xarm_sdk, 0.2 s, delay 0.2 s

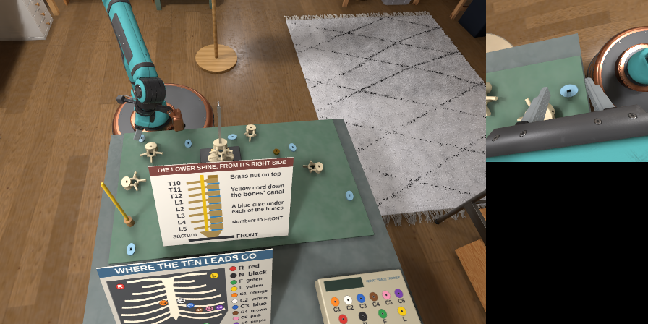R 321 286 67, 31 -31 -90, -70 -72 1, 63. Base. Camera 672 1024 989, -45 -29 -84, -60 80 4
arm.set_servo_cartesian([321.0, 286.0, 66.7, 179.7, -25.9, -44.0])
arm.set_gripper_position(489)
base.move(0.0, 0.0, 0.0)

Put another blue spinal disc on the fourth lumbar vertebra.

arm.set_servo_cartesian([320.5, 287.6, 42.0, 179.9, -26.1, -44.1])
arm.set_gripper_position(435)
base.move(0.2, 0.0, 0.0)
